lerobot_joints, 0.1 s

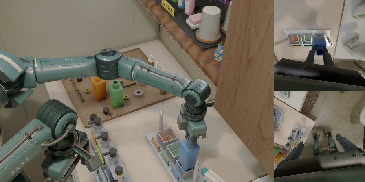R joints 119 15 -92 88 118 -97 74, 416 -9 353, 0 0 -100, 0 -100 0, 110. L joints 87 38 -81 51 84 -94 47, 602 358 170, 0 0 -100, 56 -83 0, 26. Torso joints 464. Base. Camera 750 -380 1063, -30 67 -67, 92 39 -2
{"right_j1.pos": 119.2, "right_j2.pos": 14.9, "right_j3.pos": -92.0, "right_j4.pos": 87.5, "right_j5.pos": 118.0, "right_j6.pos": -96.6, "right_j7.pos": 73.8, "right_grip.pos": 100, "left_j1.pos": 87.1, "left_j2.pos": 38.0, "left_j3.pos": -81.1, "left_j4.pos": 51.2, "left_j5.pos": 83.7, "left_j6.pos": -94.3, "left_j7.pos": 46.9, "left_grip.pos": 23, "t1.pos": 464.2, "forward.pos": 0.0, "left.pos": 0.0, "turn_left.pos": 0.0}

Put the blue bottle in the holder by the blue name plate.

{"right_j1.pos": 119.2, "right_j2.pos": 14.9, "right_j3.pos": -92.0, "right_j4.pos": 87.5, "right_j5.pos": 118.0, "right_j6.pos": -96.6, "right_j7.pos": 73.8, "right_grip.pos": 100, "left_j1.pos": 86.8, "left_j2.pos": 38.1, "left_j3.pos": -81.1, "left_j4.pos": 51.6, "left_j5.pos": 83.7, "left_j6.pos": -94.2, "left_j7.pos": 47.2, "left_grip.pos": 20, "t1.pos": 464.2, "forward.pos": 0.0, "left.pos": 0.0, "turn_left.pos": 0.0}
